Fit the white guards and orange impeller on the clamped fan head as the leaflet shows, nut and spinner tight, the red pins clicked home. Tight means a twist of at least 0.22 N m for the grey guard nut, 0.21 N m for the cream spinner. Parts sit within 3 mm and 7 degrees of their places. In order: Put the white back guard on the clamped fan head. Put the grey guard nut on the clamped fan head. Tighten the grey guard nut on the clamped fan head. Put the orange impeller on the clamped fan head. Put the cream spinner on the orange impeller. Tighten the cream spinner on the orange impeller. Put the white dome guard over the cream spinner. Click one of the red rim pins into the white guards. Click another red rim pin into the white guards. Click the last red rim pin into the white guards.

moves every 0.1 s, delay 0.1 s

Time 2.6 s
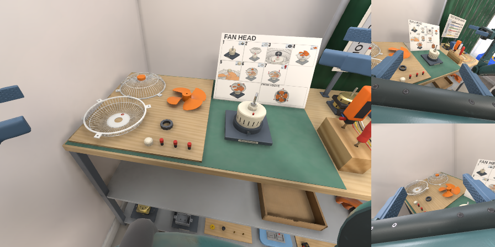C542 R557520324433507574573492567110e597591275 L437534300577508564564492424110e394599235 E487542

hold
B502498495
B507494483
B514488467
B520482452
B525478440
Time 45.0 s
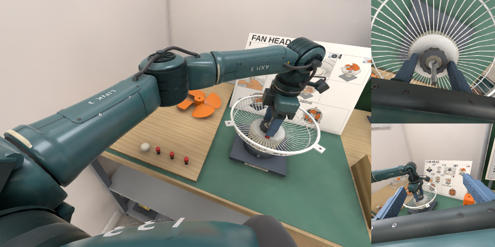C545 R601520270489507599599492512110e604591208 L558592340498600501488501401058e485540321 E523545

L499500501500444501500
L500499501500444501500
L500500500500444500500
L500500500500445500500
L499500500500444501500
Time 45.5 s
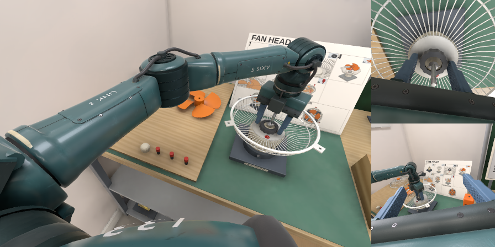C545 R601520270489507599599492512110e604591208 L558592340499600501579502438058e485540321 E523545

L500500499500444501500
L500500500500444500500
L500500500500444500500e499506500
L500500500500445501500
L500500500500445501500
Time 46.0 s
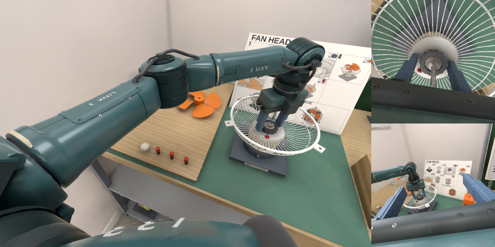C545 R601520270489507599599492512110e605591208 L558591340499600501593501536058e485541321 E523545

L500499500501445500500
L500500500501444500500
L502501499500449500500
L501501500499467500500
hold
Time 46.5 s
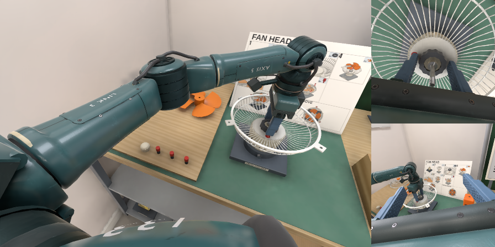C545 R601519270489507599599492512110e605590208 L558591340498600502520499598058e486542321 E523545

L500501500500498500500
L500501500500500500460
L500501500500500500460
L500501500500500500460
L500500501501500500490
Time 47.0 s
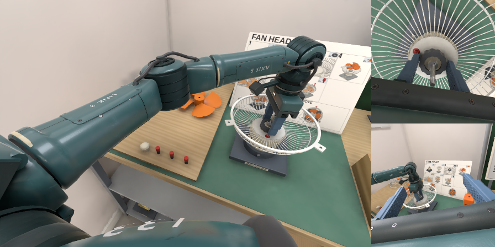C545 R601519270489507599599492512110e605590208 L558591340499600501509499600051e486542321 E523545

L500500501501504500490
L500500501500523500490
L500500501501543500500
L500501501501553500500
L500501500501555499500
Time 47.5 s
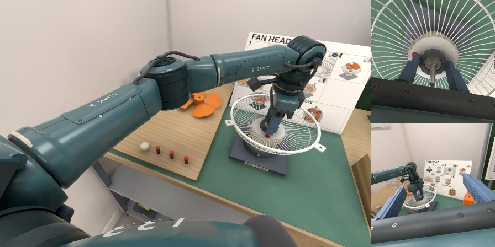C545 R601519270489507599599492512110e605590208 L558591340498600500540500592050e486541321 E523545

L500501500501555499500
L500501500501555499500
L499501500500555499500
L499500500500555499500
L499500500500555499500
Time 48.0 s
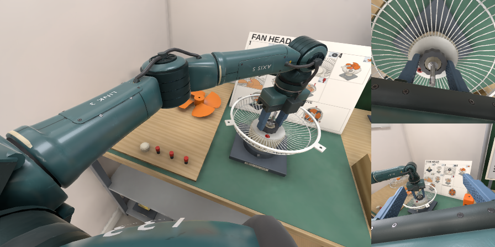C545 R601519270489507599599492512110e605590208 L558591340497600501599502515050e486540321 E523545

L499500500500554499500
L499500500499554499500
L499500500499555499500
L499500500499555499500
L499500500499555499500
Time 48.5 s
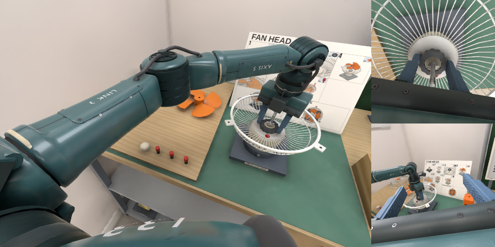C545 R601519270489507599599492512110e605590208 L558591340498600502565503424050e486539321 E523545

L499500500498555499500
L498500500498554500500
L498500500498555500500
L498500500498555500500
L495500502500558501500
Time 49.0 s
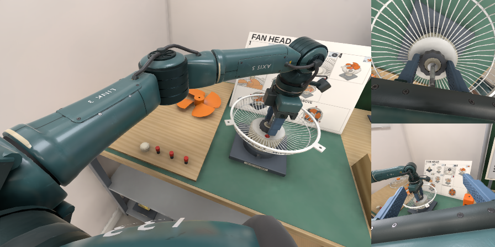C545 R601519270489507599599493512110e605590208 L559591339499600501472501404050e485538321 E523545

L494500504501560502500
L493500508501559502460
L494500510501558501490
L496500509502554501490
L498500509502533501465
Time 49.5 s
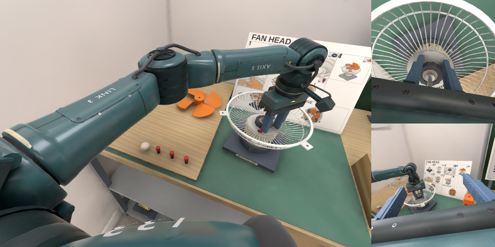C544 R601519270489507599599492512110e605590208 L558591338499600500403499475035e485538322 E523545

L499500509
hold
hold
hold
hold
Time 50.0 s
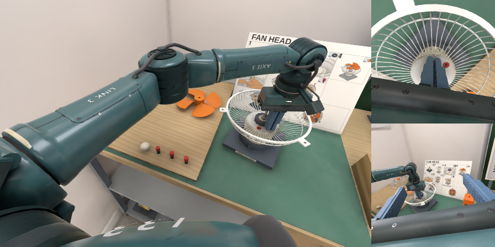C544 R601519270489507599599492512110e605590208 L558591339498600500400498504000e486538322 E523545

L500500501500500500500
hold
hold
hold
hold
L499496500
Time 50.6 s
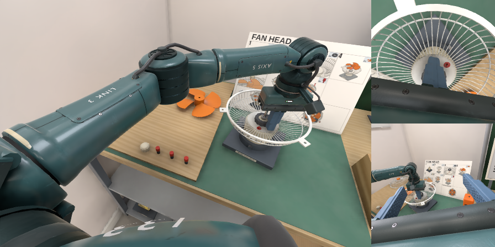C545 R601519270489507599599492512110e605590208 L558591338498600500400498504000e486538321 E523545

L499492499500500500540
L500490500500500500540
L500491501500499500540
L500494501500499500540
L500498500500500500540
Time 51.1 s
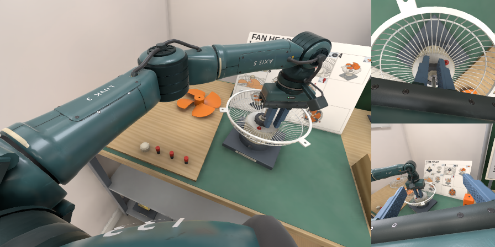C545 R601519270489507599599492512110e605590208 L558588338498600500400498504021e486536321 E523545

L501500499500500500534
L500500501
L498500508
L496500516501500500500
L496500520
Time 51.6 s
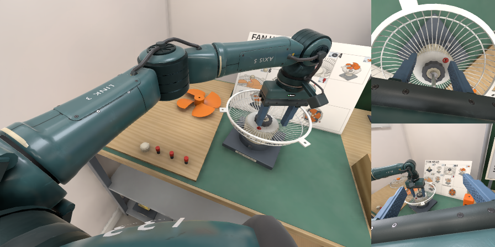C545 R601519270489507599599492512110e605590208 L558587340498600500400498503064e486536321 E523545

L497500519502497500500
L498500513501481500500
L499500505501464500500
L500500500500455500500
L500500500500453500500
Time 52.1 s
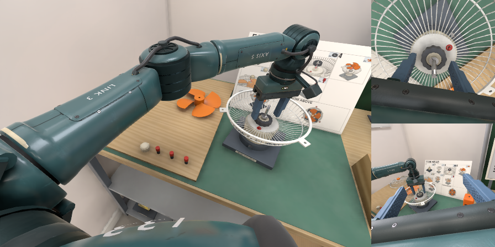C545 R601519270489507599599492512110e605590208 L556587347498600502403498477064e487535321 E523545

L500500500500453500500
L500500500501452500500
L500500500501453500500
L500500500500453499500
L500500500500453499500
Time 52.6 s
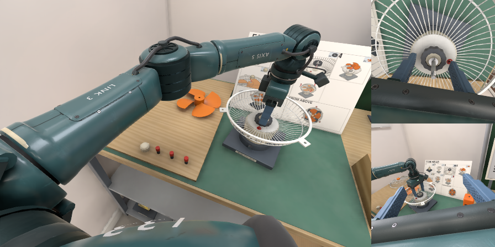C545 R601519270489507599599492512110e605590208 L556587347498600502455501410064e487535321 E523545

L500500500500453500500
L500500500500452500500
L500500500500456500500
L500500500500473500500
L500500500500490500500
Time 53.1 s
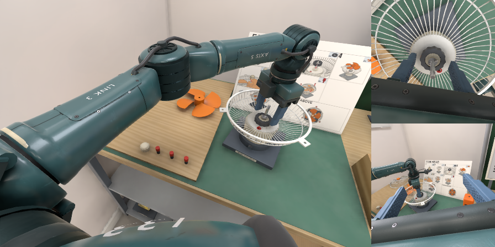C545 R601519270489507599599492512110e605590208 L556587347498600502538502408064e486535321 E523545

hold
L500500500500500500500
hold
L500500500500499500494
L500501500500493500500
L499502500500487500500
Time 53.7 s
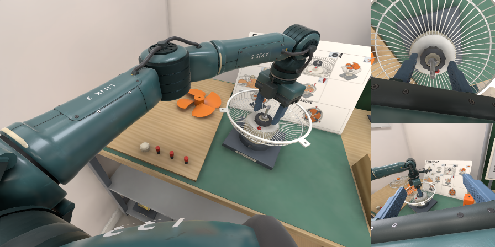C545 R601519270489507599599492512110e605590208 L556587347498600502548502412058e486535321 E523545

L499503500500484500500
L500503500500484500500
L500503500500484500500
L500503500500484500500
L500502500500483500500
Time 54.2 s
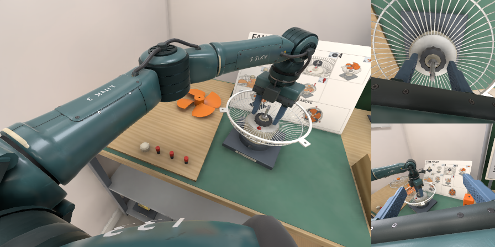C545 R601519270489507599599492512110e605590208 L556589347498600502572503430058e486536321 E523545

L500502500500483500500
L500502500500484500500
L499503500500484500500
L499503500500484500500
L500503500500485500500
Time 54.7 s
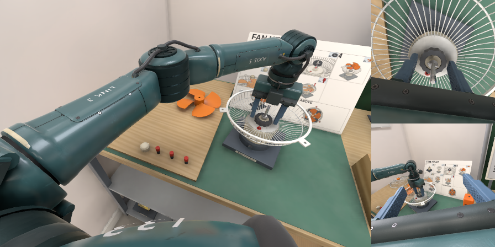C545 R601519270489507599599492512110e605590208 L556590347498600502590502456058e486537321 E523545

L500501500500491500500
hold
hold
L500500500500500500460
L500500500500500500460
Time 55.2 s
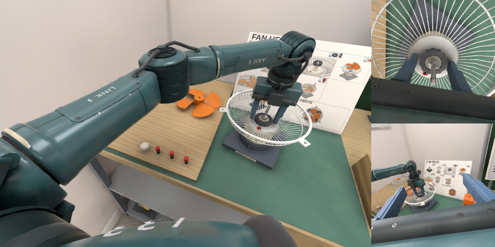C545 R601519270489507599599492512110e605590208 L556590347498600502594502466058e486537321 E523545

L500500500500500500460
L500500500500500500490
L500500500500500500490
L500500500500500500490
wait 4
L500500500500521500500
L500500500500542500500
L500500500500551500500
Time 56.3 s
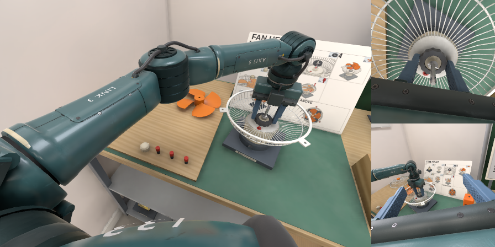C545 R601519270489507599599492512110e605590208 L556590347498600502589502455051e486537321 E523545

L500500500500552500500
L500500500500552500500
L500500500500552500500
L500500500500552500500
L500500500500548500500
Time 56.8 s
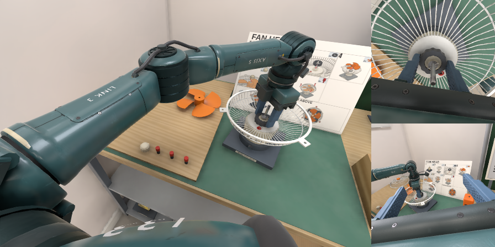C545 R601519270489507599599492512110e605590208 L556591347498600502515502401051e486537321 E523545

L500500500500531500500
hold
hold
hold
L500500500500515500500
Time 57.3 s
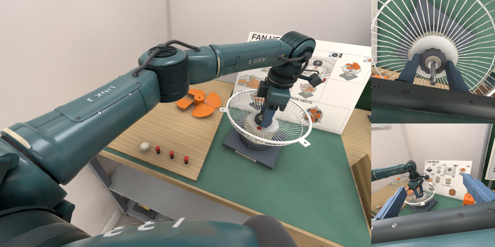C545 R601519270489507599599492512110e605590208 L556591347498600502469501405051e486537321 E523545

L500500500500529500500
L500500500500534500500
L500500500500532500500
L500500500500521500500
hold
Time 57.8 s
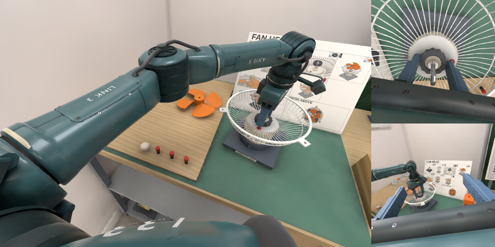C545 R601519270489507599599492512110e605590208 L556591347498600502431500428051e486537321 E523545

hold
hold
L500500500500514500500
L500500500500529500500
L500500500500535500500
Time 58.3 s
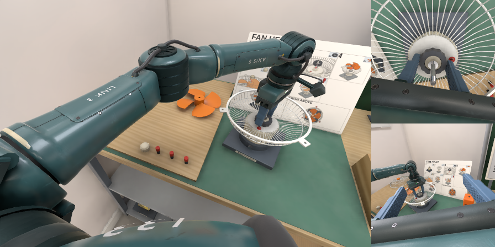C545 R601519270489507599599492512110e605590208 L556591347498600502421500439051e486537321 E523545

L500500500500533500500
L500500500500521500500
hold
hold
hold
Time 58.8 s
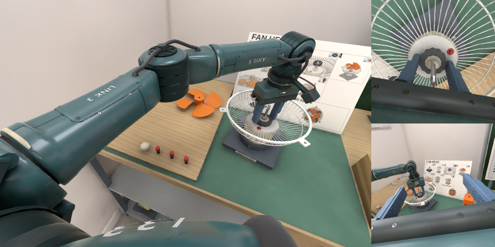C545 R601519270489507599599492512110e605590208 L556591347498600501403499477051e486536321 E523545

L500500500500503500511
hold
hold
hold
hold
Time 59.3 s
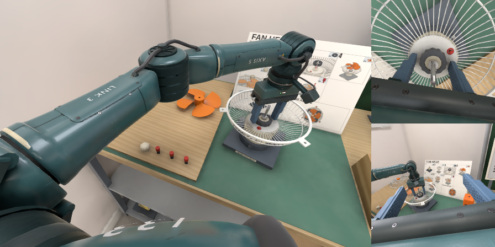C545 R601519270489507599599492512110e605590208 L556591347498600501402499479062e486536321 E523545

hold
L500489500
L500475500
L500460499
L499452500500498499500
L496457507500493495500
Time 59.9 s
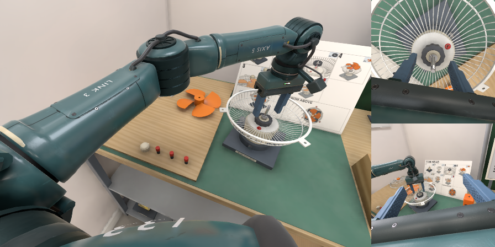C545 R601519270489507599599492512110e605590208 L556581347498600502402499479062e486532321 E523545

L493470514499486491500
L489485521498480487500
L487495524498476484503
L484502528497472482500
L482504531495469480500e451522517
